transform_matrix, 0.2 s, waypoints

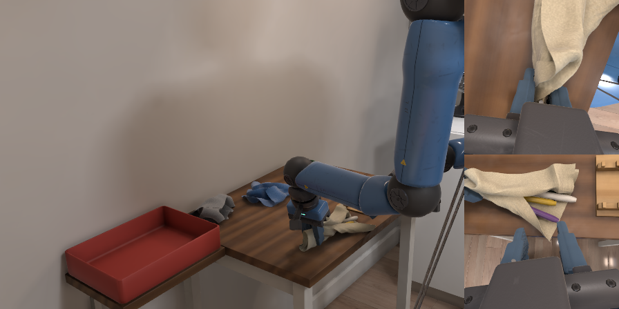R 332 -60 73, 65 16 -74, 24 -97 0, 40. L 420 89 21, 5 -34 -94, -99 -14 0, 21. Base. Camera -336 1121 702, 67 -66 -33, -71 -70 -5
right matrix: 0.721 0.242 0.649 0.332 0.178 -0.970 0.164 -0.060 0.669 -0.003 -0.743 0.073; gripper: 0.040
left matrix: 0.133 -0.990 0.048 0.420 -0.930 -0.141 -0.339 0.089 0.342 0.001 -0.940 0.021; gripper: 0.021
base: 0.000 0.000 0.000

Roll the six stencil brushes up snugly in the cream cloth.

right matrix: 0.722 0.243 0.647 0.332 0.179 -0.970 0.164 -0.060 0.668 -0.002 -0.744 0.073
left matrix: 0.132 -0.990 0.046 0.420 -0.931 -0.139 -0.338 0.089 0.341 0.002 -0.940 0.020; gripper: 0.019
